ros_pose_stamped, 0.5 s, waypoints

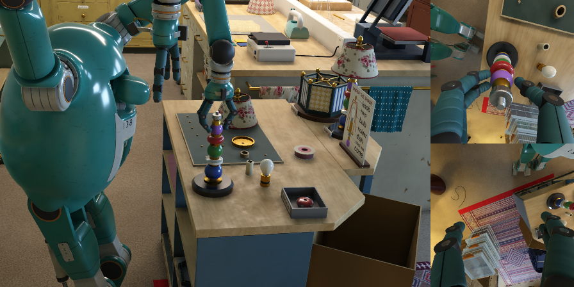R 308 -315 1248, 0 0 -100, 0 100 0, 126, tips 0 -75 146, 12 74 147, -12 74 147. L 385 115 977, -1 0 -100, 89 46 -1, 40, tips 0 30 146, 12 -28 146, -12 -28 146. Base. Camera 542 -1457 1651, -9 90 -42, 99 13 6
right_pose: {position: {x: 0.3078, y: -0.3149, z: 1.2483}, orientation: {x: 0.000, y: 1.000, z: -0.001, w: 0.002}}
right_gripper: {position: 0.1261}
right_thumb: {thumb_x: 0.0000, thumb_y: -0.0749, thumb_z: 0.1456}
right_index: {index_x: 0.0115, index_y: 0.0736, index_z: 0.1467}
right_middle: {middle_x: -0.0115, middle_y: 0.0736, middle_z: 0.1467}
left_pose: {position: {x: 0.3847, y: 0.1145, z: 0.9775}, orientation: {x: -0.518, y: -0.855, z: 0.003, w: 0.003}}
left_gripper: {position: 0.0403}
left_thumb: {thumb_x: 0.0000, thumb_y: 0.0297, thumb_z: 0.1457}
left_index: {index_x: 0.0115, index_y: -0.0277, index_z: 0.1463}
left_middle: {middle_x: -0.0115, middle_y: -0.0278, middle_z: 0.1460}
base: {forward: 0.0000, left: 0.0000, turn_left: 0.000}

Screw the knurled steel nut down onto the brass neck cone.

right_pose: {position: {x: 0.3081, y: -0.3149, z: 1.2486}, orientation: {x: 0.000, y: 1.000, z: -0.001, w: 0.002}}
left_pose: {position: {x: 0.3827, y: 0.1143, z: 1.0035}, orientation: {x: -0.149, y: -0.989, z: 0.001, w: -0.002}}
left_gripper: {position: 0.0309}
left_thumb: {thumb_x: 0.0000, thumb_y: 0.0247, thumb_z: 0.1457}
left_index: {index_x: 0.0115, index_y: -0.0235, index_z: 0.1469}
left_middle: {middle_x: -0.0115, middle_y: -0.0239, middle_z: 0.1470}
base: {forward: 0.0003, left: -0.0005, turn_left: 0.000}
